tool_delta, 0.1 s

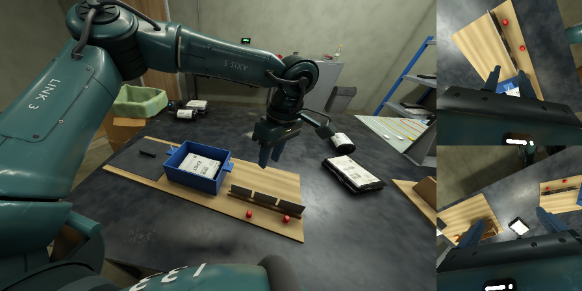R 460 24 70, 0 100 0, -95 0 33, 110. L 137 273 287, 0 100 1, -86 0 -52, 37. Base. Head 19 38. Camera 503, 0 61 79, 100 0 0

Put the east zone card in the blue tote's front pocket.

R500500500 L505492538500500469486 B500500500
